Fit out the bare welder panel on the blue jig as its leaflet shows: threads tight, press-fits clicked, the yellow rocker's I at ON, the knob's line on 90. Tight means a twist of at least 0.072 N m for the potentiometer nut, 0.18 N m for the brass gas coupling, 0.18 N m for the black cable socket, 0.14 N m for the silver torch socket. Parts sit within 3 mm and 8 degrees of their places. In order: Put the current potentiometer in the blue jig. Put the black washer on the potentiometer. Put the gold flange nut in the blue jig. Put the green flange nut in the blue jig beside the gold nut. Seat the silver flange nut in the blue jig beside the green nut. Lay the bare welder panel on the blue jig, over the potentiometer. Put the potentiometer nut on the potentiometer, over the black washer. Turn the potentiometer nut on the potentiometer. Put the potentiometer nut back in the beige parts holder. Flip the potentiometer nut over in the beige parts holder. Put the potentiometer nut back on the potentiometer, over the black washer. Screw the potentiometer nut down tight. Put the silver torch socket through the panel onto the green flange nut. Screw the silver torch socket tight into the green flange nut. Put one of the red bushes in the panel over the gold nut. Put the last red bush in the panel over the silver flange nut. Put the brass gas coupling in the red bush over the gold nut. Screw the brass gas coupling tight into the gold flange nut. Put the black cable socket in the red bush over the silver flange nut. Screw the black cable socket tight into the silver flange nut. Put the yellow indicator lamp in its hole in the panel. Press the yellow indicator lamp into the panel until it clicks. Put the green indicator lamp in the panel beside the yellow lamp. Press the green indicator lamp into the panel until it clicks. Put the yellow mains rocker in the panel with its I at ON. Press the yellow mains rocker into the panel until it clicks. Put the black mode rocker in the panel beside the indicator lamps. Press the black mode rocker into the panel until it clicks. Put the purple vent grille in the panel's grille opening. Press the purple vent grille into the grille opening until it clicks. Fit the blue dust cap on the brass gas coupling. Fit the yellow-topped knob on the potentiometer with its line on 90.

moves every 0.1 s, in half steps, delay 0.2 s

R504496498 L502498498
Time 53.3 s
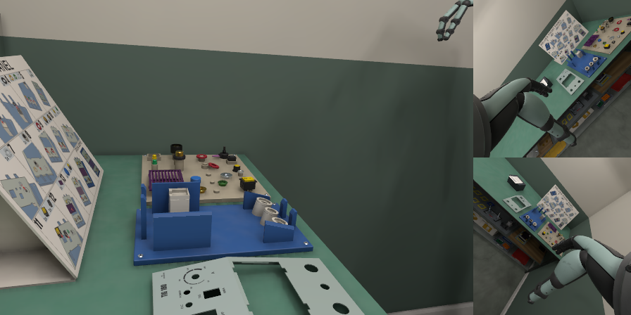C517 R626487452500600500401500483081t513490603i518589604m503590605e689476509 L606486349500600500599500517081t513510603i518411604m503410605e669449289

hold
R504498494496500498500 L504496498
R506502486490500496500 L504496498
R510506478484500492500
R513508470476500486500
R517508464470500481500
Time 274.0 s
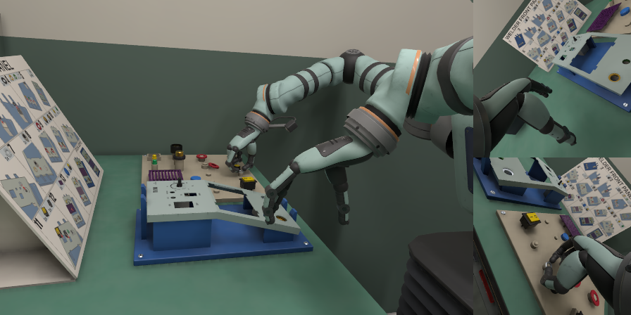C517 R507573451500600500419500441005t514526590i515548592m506538553e584507505 L527551352496600500600504506081t513510603i517412605m503412605e567494281

Rt500496500i499507500m500499504
Rt500499500m500500505
Rm500500505
Rm499500505
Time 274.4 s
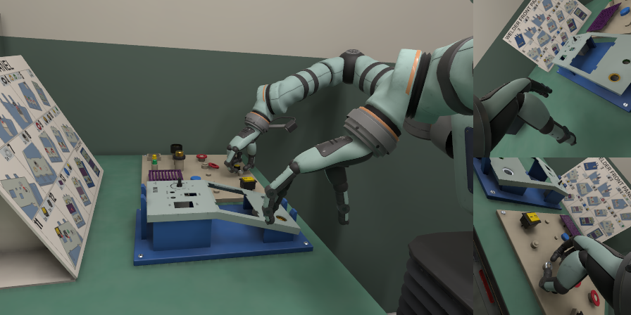C517 R507574451500600500419500441011t514522590i515553592m506537555e584507505 L527551352496600500600504506081t513510603i517412605m503412605e567494281

R502498500502500502500
R504498499512500510500m500499503
R504498497524500516500
R504496497528500519500m500500501
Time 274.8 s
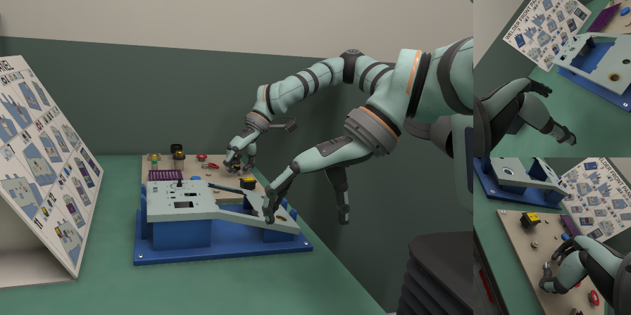C517 R507574451500600501419500441012t514522590i514557592m505537560e584507505 L527551352496600500600504506081t513510603i517412605m503412605e567494281

R504496497529500521500
R504498497527500521500
R504498497527500521500
R504498497529500521500
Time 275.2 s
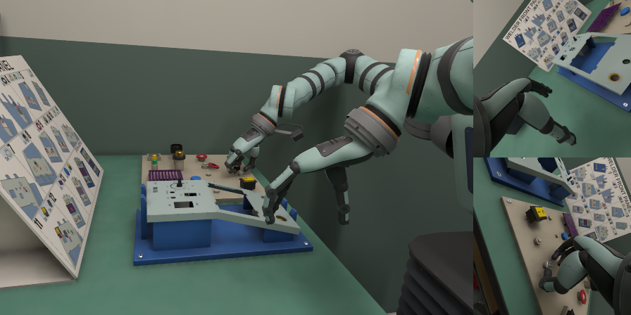C517 R507574452486597520419501441012t514522590i514557592m505537562e584507505 L527551352496600500600504506081t513510603i517412605m503412605e567494281

R504498497529500521500
R504498497528502519500
R504498497528502519500e469504488
R504498497529500521500
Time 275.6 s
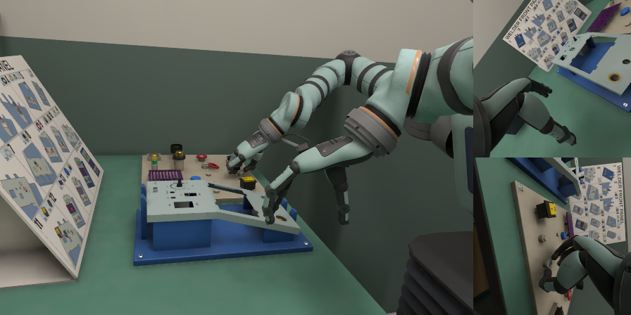C517 R507574452471587540419500441012t514522590i514557592m505537562e581508504 L527551352496600500600504506081t513510603i517412605m503412605e567494281

R504498497529500521500
R504500497528500519500
R504500497526500519500
R504500497526500519500
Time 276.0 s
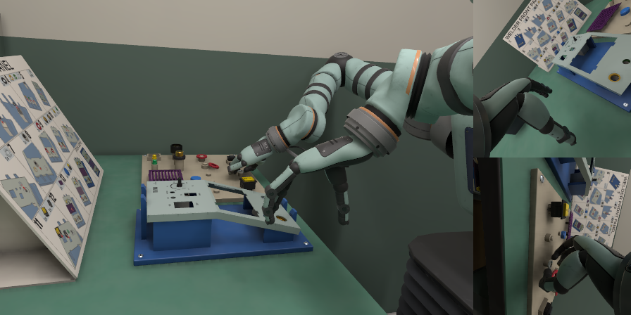C517 R507574453459572557419500442012t514522590i514557592m505537562e575510501 L527551352496600500600504506081t513510603i517412605m503412605e567494281

R504498497524500518500
R502496498515500511500
R502496500507500505500
hold
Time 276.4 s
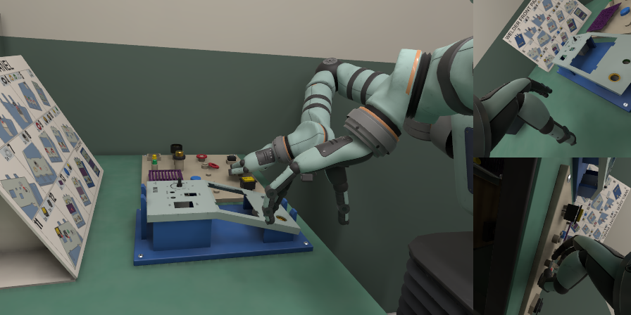C517 R507574453451553569419500442012t514522590i514557592m505537562e569514499 L527551352496600500600504506081t513510603i517412605m503412605e567494281

hold
hold
hold
hold
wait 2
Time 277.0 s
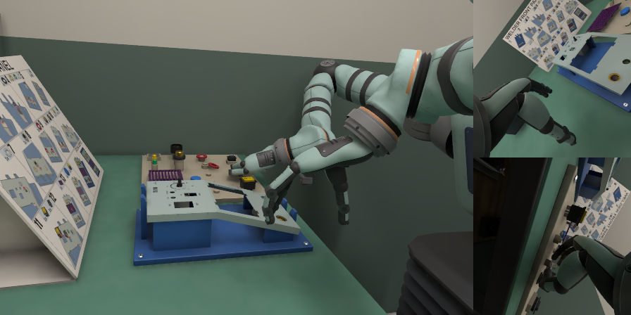C517 R507573453449550570419500442012t514522590i514557592m505537562e568515498 L527551352496600500600504506081t513510603i517412605m503412605e567494281

R504498497
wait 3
Rt500505500i500495500
hold
Ri501495500
Ri501495500
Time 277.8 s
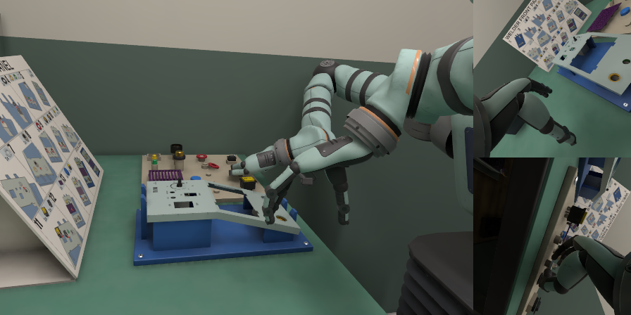C517 R507574453450550570419500442012t514522590i514557592m505537562e567515498 L527551352496600500600504506081t513510603i517412605m503412605e567494281

Ri501495500
Ri500499500
Rt500499499i500498498
Rt501502498i501496497m500500497
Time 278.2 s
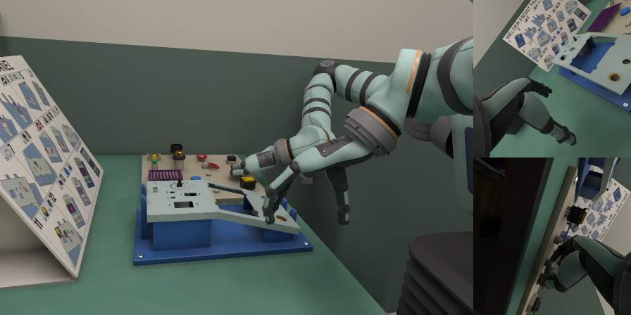C517 R507574453450550570419500442005t514527590i515551592m505537562e567515498 L527551352496600500600504506081t513510603i517412605m503412605e567494281

Rt501503498i501495497
Rt501505498i501495498
Rm500500497
hold
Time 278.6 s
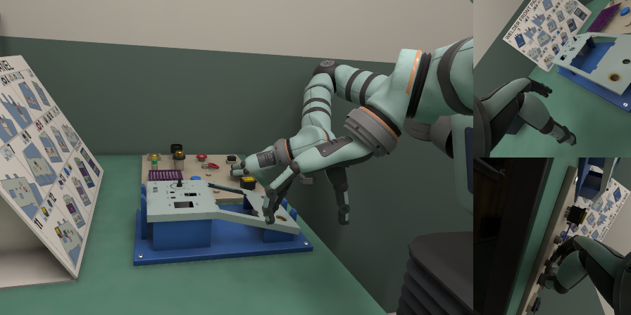C517 R507574453450550570419500442004t515526590i516549591m505537560e567515498 L527551352496600500600504506081t513510603i517412605m503412605e567494281

Rm500500497
Ri500495498m500500497
hold
hold
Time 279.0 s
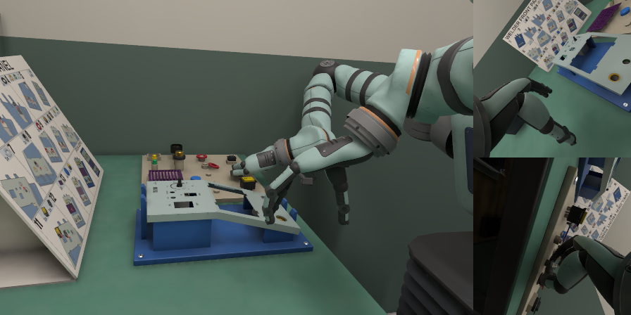C517 R507574453450550570419500442004t515527589i516549591m505537557e567515498 L527551352496600500600504506081t513510603i517412605m503412605e567494281

R502494498t500505499i501495498m500500498
R502490498
R502488500
R504486499m500501499
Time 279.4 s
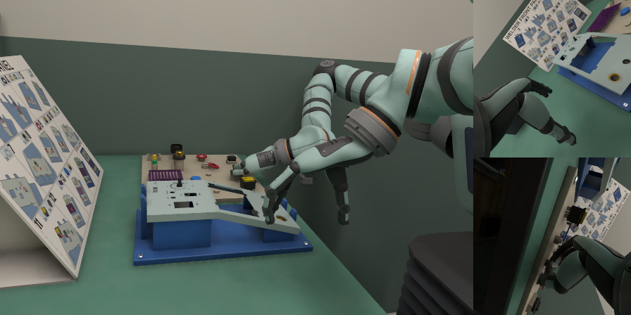C517 R507573453450550570419500442003t515527590i515549591m505537555e567515498 L527551352496600500600504506081t513510603i517412605m503412605e567494281

R504484499
R502482498498502500500
R499488496486506501500
R497494495473512499500
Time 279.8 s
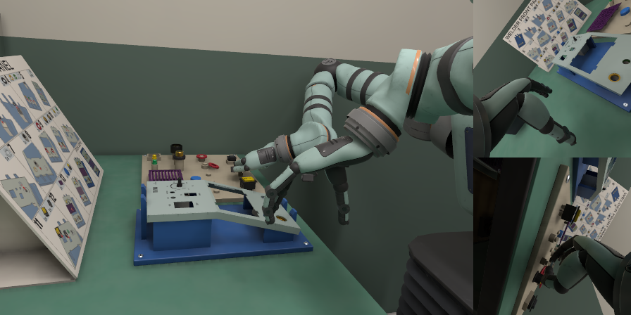C517 R507571453449550570419500442004t514527590i515549592m505538553e568514499 L527551352496600500600504506081t513510603i517412605m503412605e567494281

R497496495469514498500
R496496493467514501500
R496496493467514501500
R496496493467514499500
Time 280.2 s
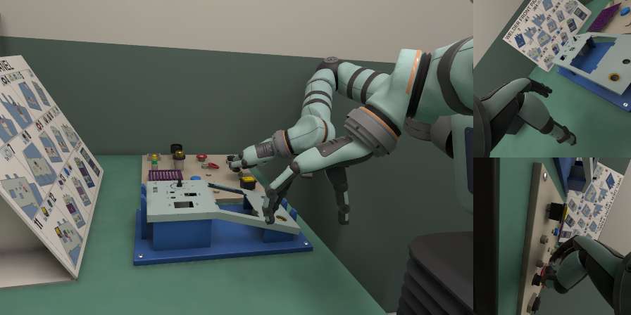C517 R506570452455562565415492449004t514527590i515549592m505538553e569513499 L527551352496600500600504506081t513510603i517412605m503412605e567494281

R496496493467514499500
R497496495467514501500
R497496495467514501500
R498498492467514499500
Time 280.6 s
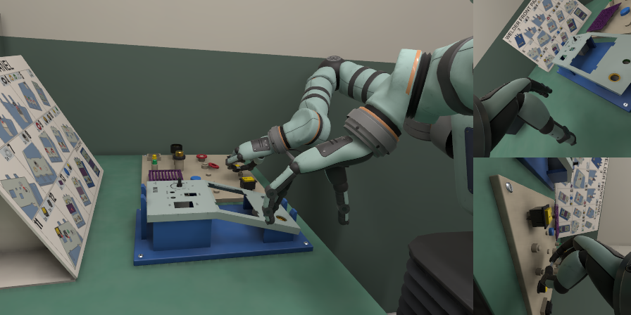C517 R506571450461575553410482460004t514527590i515549592m505538553e571512500 L527551352496600500600504506081t513510603i517412605m503412605e567494281

R498498492467512499500
R496496493467512501500
R497496495467514501500
R497498495467514499500
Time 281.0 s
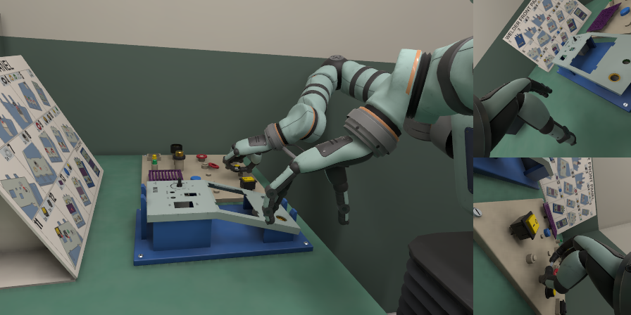C517 R505571448467588534406474478004t514527590i515549592m505538553e573511501 L527551352496600500600504506081t513510603i517412605m503412605e567494281

R496498493467514499500
R496498493467514501500
R496498493467514501500
R499498494469514498500
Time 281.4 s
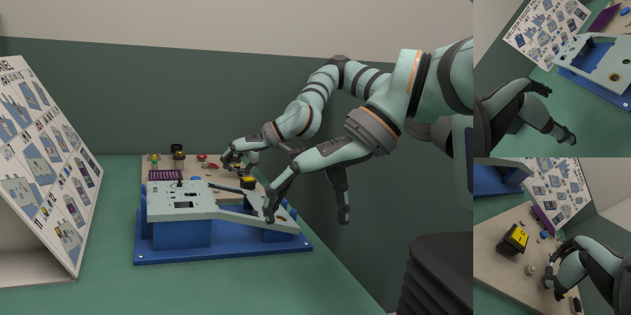C517 R503572446471594515404471496004t514527590i515549592m505538553e575511502 L527551352496600500600504506081t513510603i517412605m503412605e567494281

R499498494467514499500e502492498
R496496493467514501500
R496496493467514501500
R498498492467514499500
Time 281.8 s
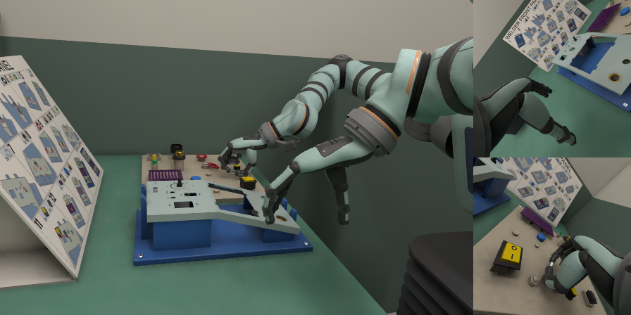C517 R502572444472596494405473514004t514527590i515549592m505538553e576510502 L527551352496600500600504506081t513510603i517412605m503412605e567494281

R498498492467514499500
R497498495469514500500
R497498495469514500500
R498498492467514499500
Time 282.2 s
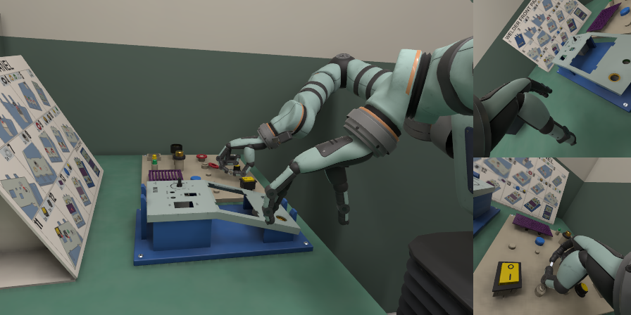C517 R501572442471592473407479530004t514527590i515549592m505538553e578510503 L527551352496600500600504506081t513510603i517412605m503412605e567494281

R498498492467514499500
R498498492467514501500
R499498494469514500500
R499498494473512499500
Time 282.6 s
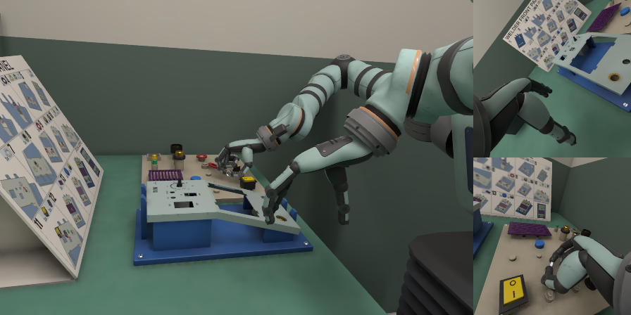C517 R500572440467583454411489544004t514527590i515549592m505538553e579511504 L527551352496600500600504506081t513510603i517412605m503412605e567494281

R499498496482506500500
R499498496492504500500
R502496498498502500500
hold
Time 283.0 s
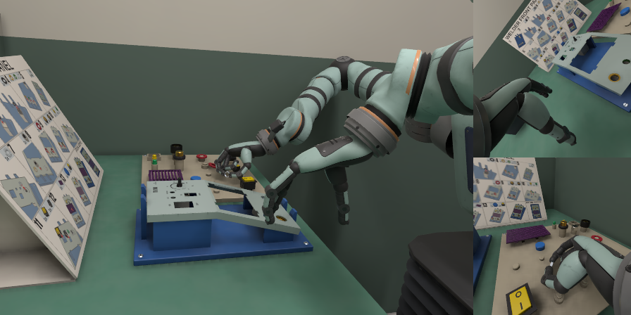C517 R499572439463573442415499553004t514527590i515549592m505538553e579512504 L527551352496600500600504506081t513510603i517412605m503412605e567494281

hold
R502496498
hold
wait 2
R502502500
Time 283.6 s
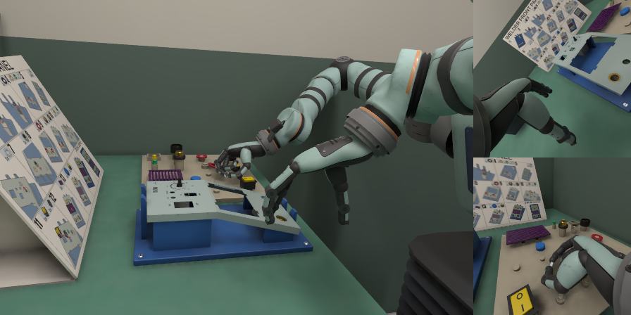C517 R499572438463572441416500554004t514527590i515549592m505538553e579512504 L527551352496600500600504506081t513510603i517412605m503412605e567494281

R502508500
R502508500
R504506497
R504502497
R502500500
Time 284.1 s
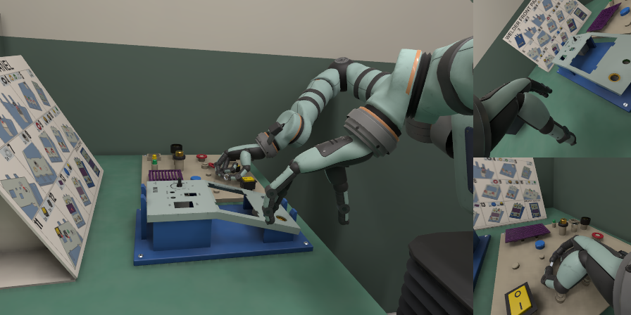C517 R499574439463572441416500553004t514527590i515549592m505538553e578513504 L527551352496600500600504506081t513510603i517412605m503412605e567494281

R502500502
hold
R504498501
R504498501
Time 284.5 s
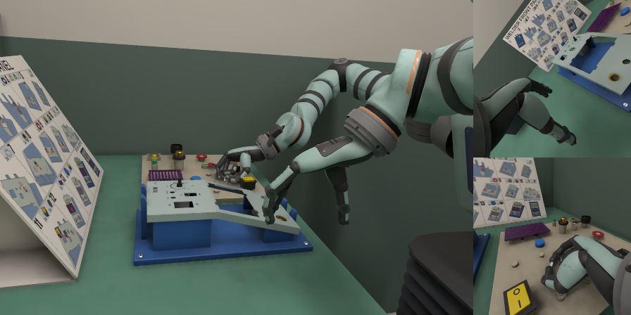C517 R499575439463572441415500553004t514527590i515549592m505538553e578513504 L527551352496600500600504506081t513510603i517412605m503412605e567494281

R504500501
R504500501
R504498501
hold
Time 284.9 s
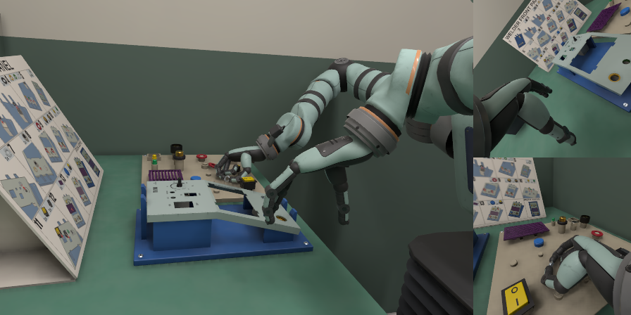C517 R499575439463572441416500553004t514527590i515549592m505538553e579513504 L527551352496600500600504506081t513510603i517412605m503412605e567494281

hold
Rt501503498i500496498
Rt500501500i500499500
Rt500499500i500501500
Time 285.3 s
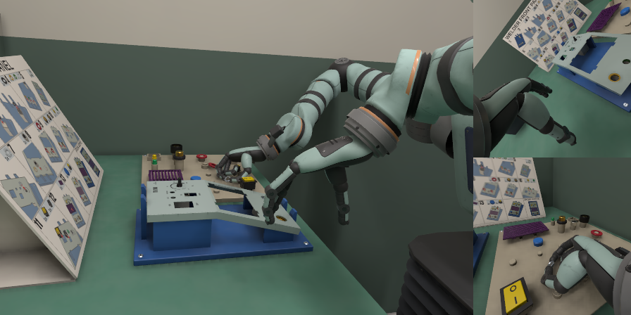C517 R500576439463572441416500553004t514527590i515549592m505538553e579513504 L527551352496600500600504506081t513510603i517412605m503412605e567494281

Rt500499500
Rt500498500i500502500
Rt500497500i500502500
Rt499494500i499507499m500500501
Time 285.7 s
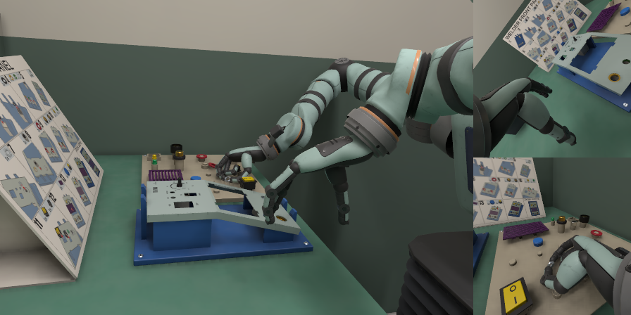C517 R500576439463572441416500553006t515526590i515550592m505538553e579513504 L527551352496600500600504506081t513510603i517412605m503412605e567494281

Rt499493500m500499505
Ri499505500m500500505
Rt499496500m500500505
Rm500500505
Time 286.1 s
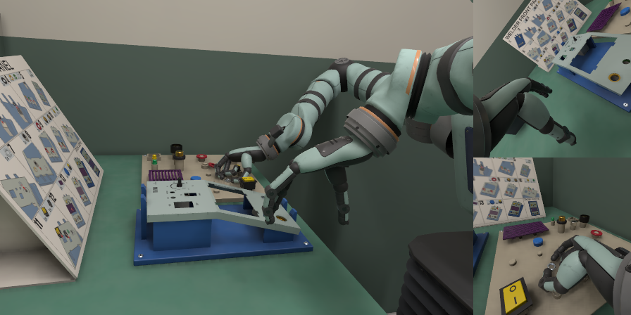C517 R500576439463572441416500553012t515522590i515554591m505538553e579513504 L527551352496600500600504506081t513510603i517412605m503412605e567494281

Rt499499501
Rt499500501m500499503
R502494500t499501500i500499499
R502490500t500503499i501497499m500500499
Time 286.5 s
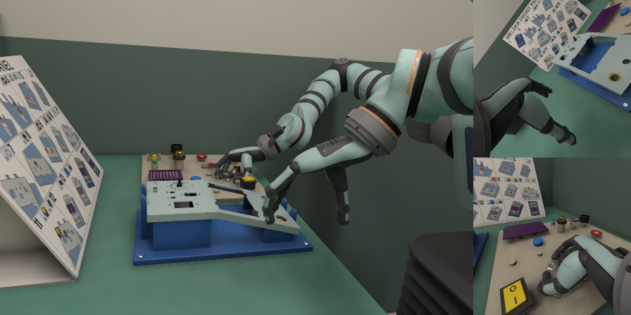C517 R500576439463572441416500554018t514517590i514558592m505537560e579513504 L527551352496600500600504506081t513510603i517412605m503412605e567494281

R502484498t500504499i501496499m500500497
R502478498t500504499
R502474500t500501501i499502501m500500502
R502474500502498500500t500500501
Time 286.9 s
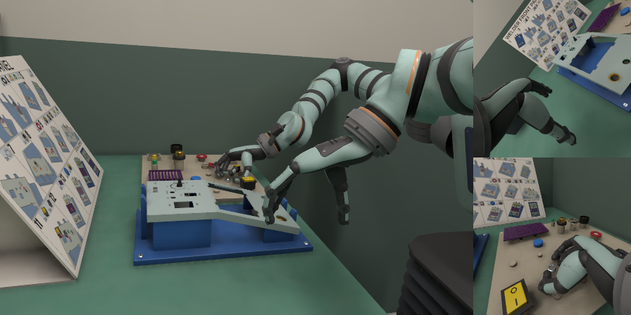C517 R500574439463572441415500553014t514519590i515555591m505537561e579512504 L527551352496600500600504506081t513510603i517412605m503412605e567494281

R502482500508488500500
R500488500516480501500
R500492500520476500500
R502492500520474500500
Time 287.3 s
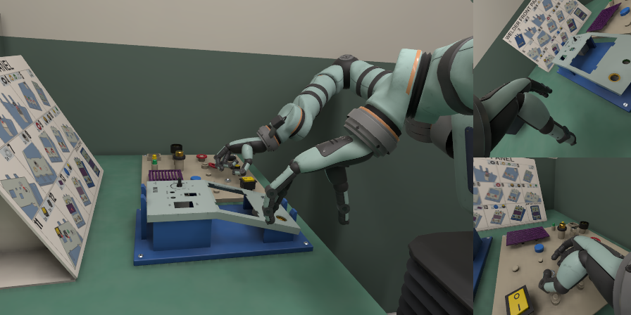C517 R500570440465574442413499550013t514521591i514557592m505536562e581510505 L527551352496600500600504506081t513510603i517412605m503412605e567494281

R502492500520474500500
R502492500520474498500
R502492500522474498500
R500492500522474500500
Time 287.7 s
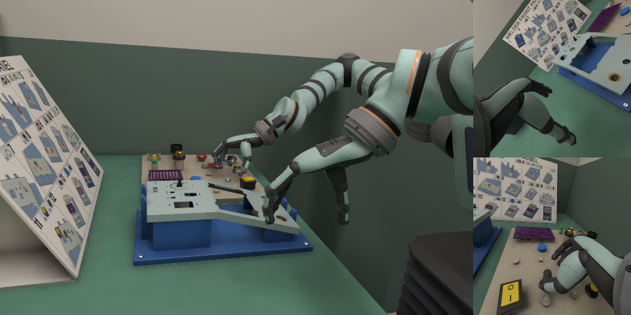C517 R500569440476582449406492532014t514521591i514557592m505537563e582509505 L527551352496600500600504506081t513510603i517412605m503412605e567494281

R500492498520474500500
R502492500520474500500
R502492500522474500500
R500492500522474500500
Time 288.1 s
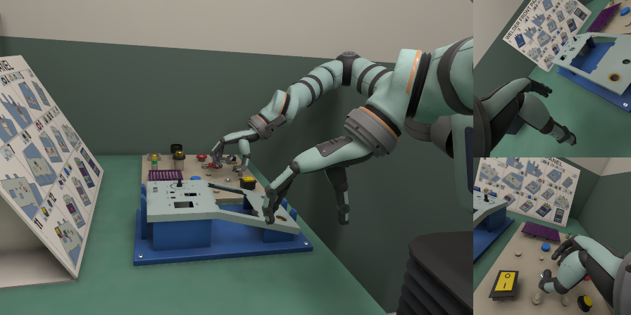C517 R500569441486590459401490511014t514521591i514557592m505537563e582508504 L527551352496600500600504506081t513510603i517412605m503412605e567494281

R502492500520474500500
R502492500520474500500
R502492500522474500500
R502492500522474498500
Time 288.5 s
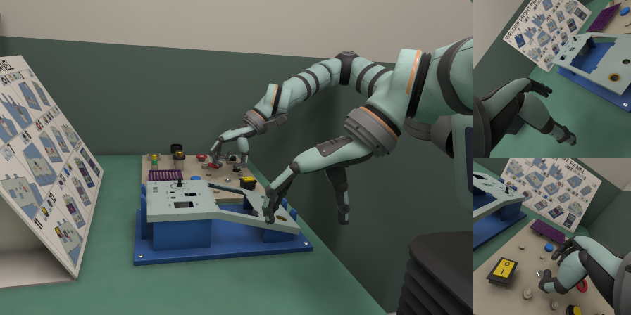C517 R500568441493596472401490490014t514521591i514557592m505537563e580508503 L527551352496600500600504506081t513510603i517412605m503412605e567494281

R500494500520474498500
R500492498520474500500
R502492498520476500500
R504494497518480500500
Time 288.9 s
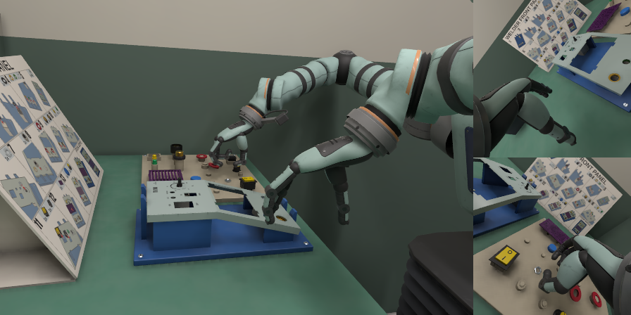C517 R500567442499599487405495469014t514521591i514557592m505537563e578508502 L527551352496600500600504506081t513510603i517412605m503412605e567494281

R502494500512486500500e486494491
hold
R502496500502498500500
hold
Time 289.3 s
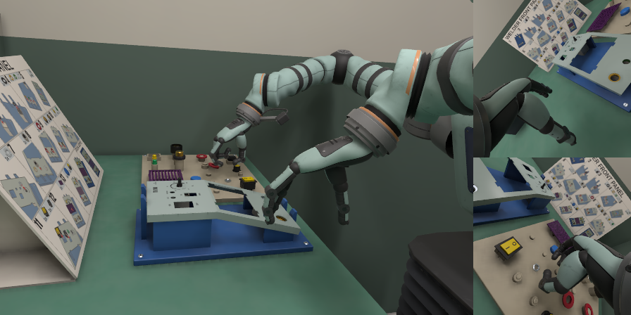C517 R500567442500600499411500454014t514521591i514557592m505537563e576507501 L527551352496600500600504506081t513510603i517412605m503412605e567494281

hold
hold
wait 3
R506512489500492502500
R507526482500486502500
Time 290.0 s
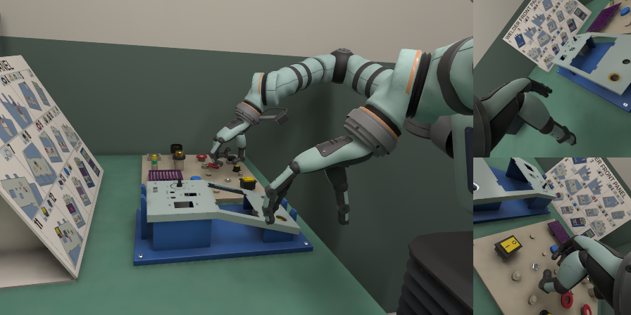C517 R500567443500600500412500453014t514521591i514557592m505537563e575507501 L527551352496600500600504506081t513510603i517412605m503412605e567494281

R506528489498490500500
R503524495
R502518498500500500500
R504514499
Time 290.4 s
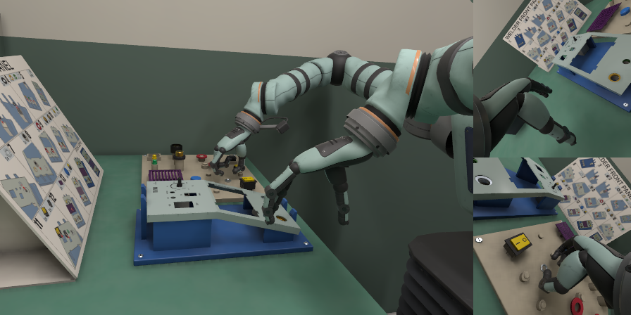C517 R501572440500600500415499447014t514521591i514557592m505537563e574508500 L527551352496600500600504506081t513510603i517412605m503412605e567494281

R504508499
R502504498
hold
hold
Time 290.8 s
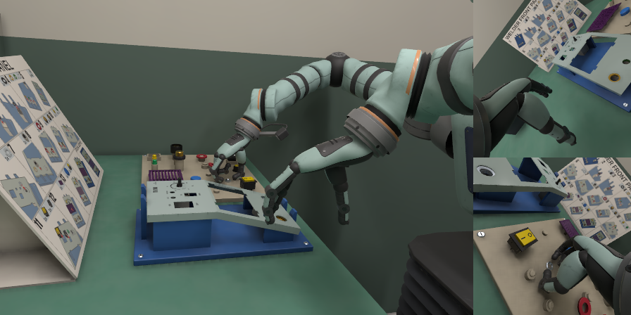C517 R501576440500600500415500447014t514521591i514557592m505537563e573509500 L527551352496600500600504506081t513510603i517412605m503412605e567494281

hold
Rt501505500i501495500
hold
Ri501495500
Rt500503500i500495500
Ri500495500
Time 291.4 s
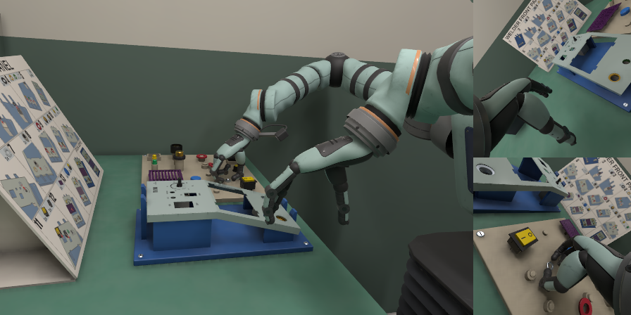C517 R501576440500600500415500447011t514523591i515555592m505537563e573509500 L527551352496600500600504506081t513510603i517412605m503412605e567494281

Ri500495500
Ri500499500
R502498500t500500498i500498498m500500499
R502500500t501502498i501497498m500500498
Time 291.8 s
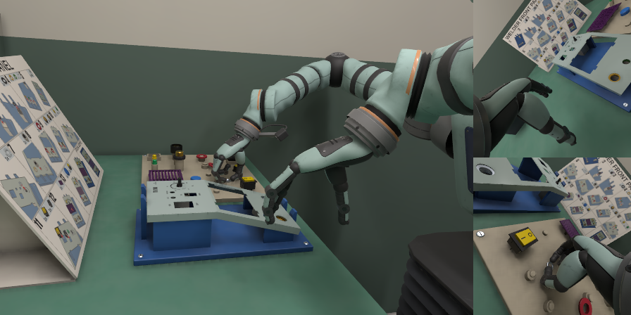C517 R501576440500600500415500447004t514526591i515549592m505537563e573509500 L527551352496600500600504506081t513510603i517412605m503412605e567494281

Rm500500497
Rt501504499i501496499m500500497
R504500499m500500497
Rt500505498i500495498m500500497
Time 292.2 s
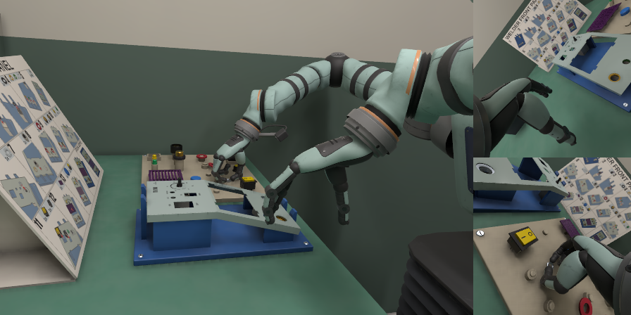C517 R500576440500600500415500447004t515526590i516549591m505537561e573510500 L527551352496600500600504506081t513510603i517412605m503412605e567494281

hold
Rm500500497
hold
Rt500506498i501494497m500500498
